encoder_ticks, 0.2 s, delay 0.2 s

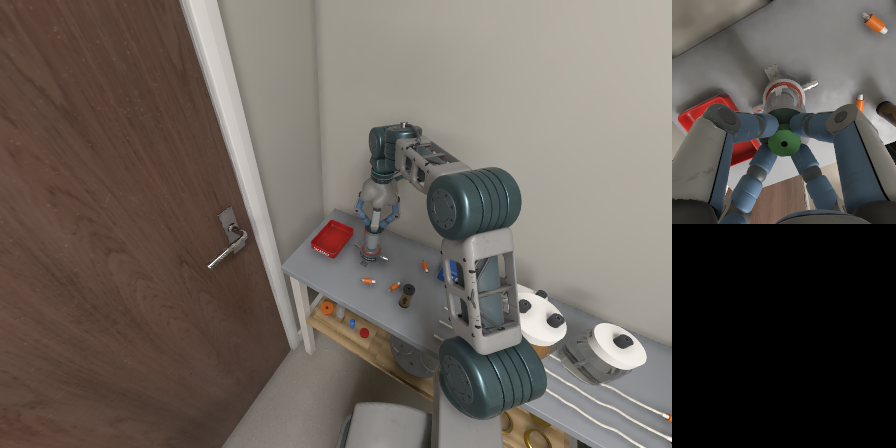R joints -2 -33 31 75 -1 74 -152, 595 264 157, 0 0 -100, -99 -12 0, 25, tips 0 -21 157, 21 0 157, 0 23 157, -23 0 157. Torso joints 548. Base. Camera 17 190 722, 67 23 -71, 33 -95 0
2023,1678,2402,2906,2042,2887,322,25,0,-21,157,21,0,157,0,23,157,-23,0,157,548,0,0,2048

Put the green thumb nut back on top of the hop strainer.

2011,1693,2399,2916,2043,2877,443,10,0,-9,151,-2,0,145,0,2,146,0,0,146,548,0,0,2048
